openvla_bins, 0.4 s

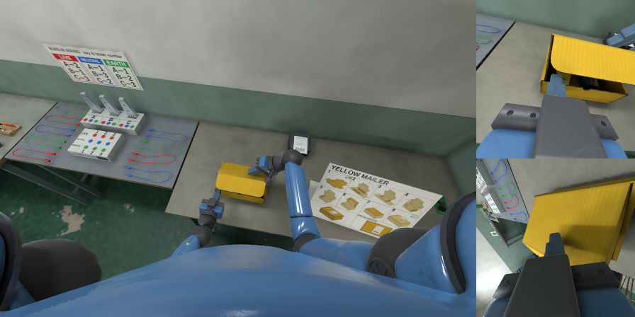R 61 60 865, -66 26 71, 72 48 50, 0. L -91 157 852, 19 -57 80, 98 18 -11, 0. Base. Camera 944, 0 -52 -86

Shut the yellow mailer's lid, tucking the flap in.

128 128 128 128 128 128 0 142 139 106 89 120 145 0 128 128 128
